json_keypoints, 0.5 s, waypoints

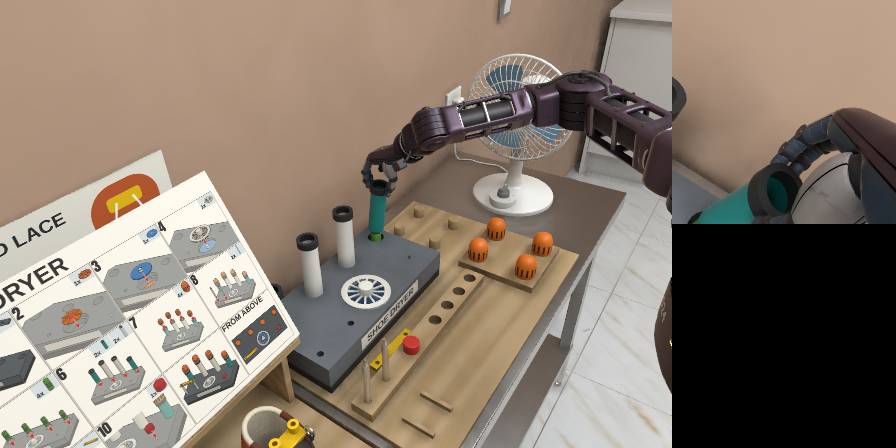R 577 -410 218, 13 -7 -99, 89 -43 15, 35, tips 12 15 104, 20 63 105, 5 63 105, -9 36 47, -18 35 42. Base. Camera 322 514 794, 30 -77 -57, -95 -31 -8
{"arm": {"points": [561.8, -401.9, 336.6, 552.9, -397.7, 213.9, 602.0, -421.7, 221.9], "thumb": [12.4, 15.1, 104.4], "index": [19.8, 62.5, 105.4], "middle": [4.7, 63.3, 105.3], "ring": [-8.9, 35.8, 47.1], "little": [-18.4, 35.0, 42.4]}, "base": [0.0, 0.0, 0.000]}

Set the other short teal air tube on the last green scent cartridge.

{"arm": {"points": [560.3, -402.1, 333.1, 558.6, -401.2, 211.4, 594.3, -418.7, 217.5], "thumb": [13.4, 29.4, 101.6], "index": [19.1, 55.5, 104.4], "middle": [4.6, 55.5, 103.3], "ring": [-9.1, 36.0, 47.1], "little": [-18.0, 35.0, 42.2]}, "base": [-0.1, -0.1, 0.000]}
